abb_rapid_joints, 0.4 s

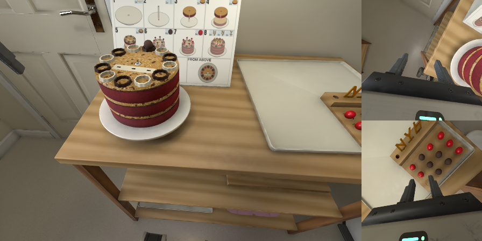R joints 124 86 -115 116 -108 83 60, 429 -444 105, 40 -23 -89, -51 -86 -1, 34. L joints 127 86 -99 113 -87 104 41, 372 421 182, 25 7 -97, 26 -97 0, 68. Torso joints 344. Base. Camera 118 9 355, 66 8 -74, 11 -99 0
T_ROB_R: MoveAbsJ [123.9,86.3,-114.8,115.6,-107.9,82.8,60.0], vmax, fine, tool0;
T_ROB_R: g_MoveTo 34.3;
T_ROB_L: MoveAbsJ [127.3,85.9,-99.2,112.5,-86.8,103.6,41.0], vmax, fine, tool0;
T_ROB_L: g_MoveTo 68.5;
Set_torso [343.8];
Set_base [0.0,0.0,0.0];

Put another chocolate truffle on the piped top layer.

T_ROB_R: MoveAbsJ [119.0,91.6,-116.3,111.0,-113.7,77.7,58.8], vmax, fine, tool0;
